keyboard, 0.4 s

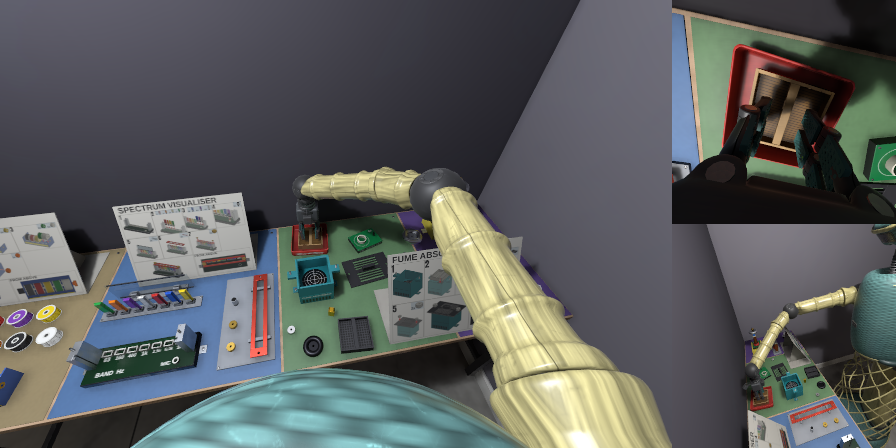R -108 794 723, 0 100 0, 100 0 7, 42. Base. Head 6 46. Camera 849, 0 72 70, 100 0 0

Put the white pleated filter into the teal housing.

> d63 r62 s21 e2
